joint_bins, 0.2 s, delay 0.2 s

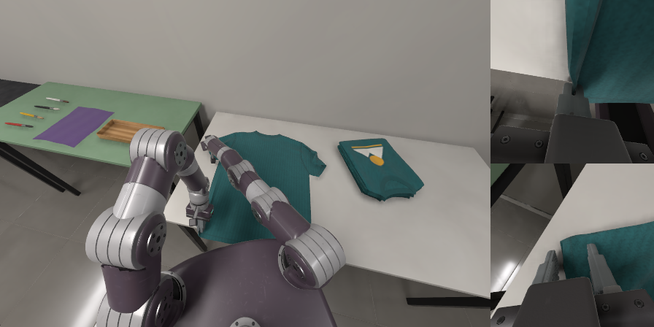R joints -19 104 -14 23 162 -23 -157, 765 22 820, 71 11 -70, 17 -99 2, 42. L joints -22 36 26 109 -3 31 -1, 289 106 822, -34 17 -93, -44 -90 0, 3. Torso joints 694. Base. Camera 15 -17 1563, 60 -14 -79, -23 -97 0

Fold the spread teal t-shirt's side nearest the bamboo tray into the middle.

129 127 132 124 128 125 129 64 128 128 128 128 128 128 128 5 128 128 128 128
